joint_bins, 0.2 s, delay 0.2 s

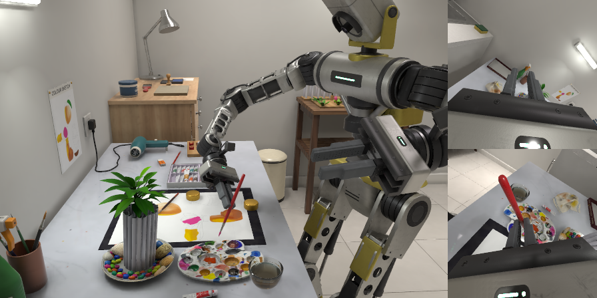R joints 58 39 -84 89 -59 34 78, 458 -6 114, 8 86 -51, 86 21 47, 8. L joints 109 101 -110 117 -101 5 -144, 497 396 386, 96 -28 -10, -20 -86 47, 22. Torso joints 424. Base. Camera 812 762 572, -38 -86 -34, -91 40 0

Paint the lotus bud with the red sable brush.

124 142 141 115 144 150 107 1 127 128 128 128 129 128 127 51 128 128 128 128
